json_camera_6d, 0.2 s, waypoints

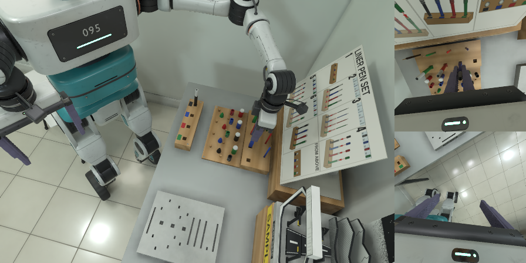R -357 30 619, -7 55 83, -75 52 -41, 128. L 203 15 868, -7 55 83, -23 80 -55, 12. Base. Camera 817, 7 -55 -83
{"right": {"position": [-0.357, 0.030, 0.619], "rotation": [0.656, 0.653, -0.379, -0.751, 0.517, -0.411], "gripper": 0.128}, "left": {"position": [0.203, 0.015, 0.868], "rotation": [0.970, 0.231, -0.074, -0.232, 0.800, -0.554], "gripper": 0.012}, "base": [0.000, 0.000, 0.000]}

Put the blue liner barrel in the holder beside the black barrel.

{"right": {"position": [-0.357, 0.030, 0.619], "rotation": [0.656, 0.653, -0.379, -0.751, 0.517, -0.411], "gripper": 0.128}, "left": {"position": [0.189, -0.010, 0.851], "rotation": [0.968, 0.241, -0.072, -0.240, 0.798, -0.553], "gripper": 0.000}, "base": [0.000, 0.000, 0.000]}
